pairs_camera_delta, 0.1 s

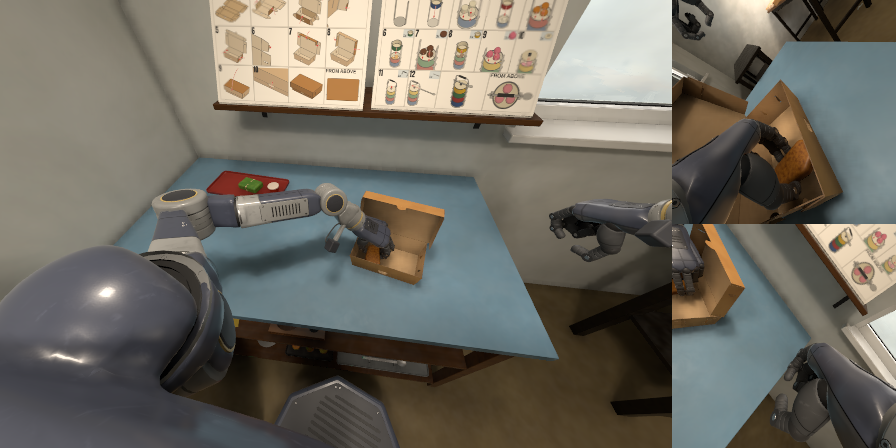R 459 42 448, 9 65 75, -18 -73 66, 10, tips 17 29 106, 18 65 108, 6 43 74, -10 40 66, -21 39 59. L 115 83 669, 12 53 84, -96 -16 24, 36, tips 16 -18 125, 24 -71 125, 6 -67 125, -10 -43 56, -22 -42 51. Base. Head 27 48. Camera 574, 0 -67 -74

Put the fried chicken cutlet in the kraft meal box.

R: position x=+0 y=+0 z=+0 grip=-1 thumb thumb_x=+1 thumb_y=+1 thumb_z=+0 index index_x=+0 index_y=-1 index_z=-1 middle middle_x=+0 middle_y=+0 middle_z=+0 ring ring_x=+0 ring_y=+0 ring_z=+0 little little_x=+0 little_y=+0 little_z=+0 | L: position x=+0 y=+1 z=+2 rotation rx=+0.2 ry=+0.0 rz=+0.0 grip=-15 thumb thumb_x=+0 thumb_y=-5 thumb_z=-1 index index_x=+0 index_y=+2 index_z=-1 middle middle_x=+0 middle_y=+2 middle_z=+0 ring ring_x=+0 ring_y=+0 ring_z=+0 little little_x=+1 little_y=+1 little_z=+1 | base forward=+0 left=+0 turn_left=+0.0 | head pan=-0.1 tilt=+0.0
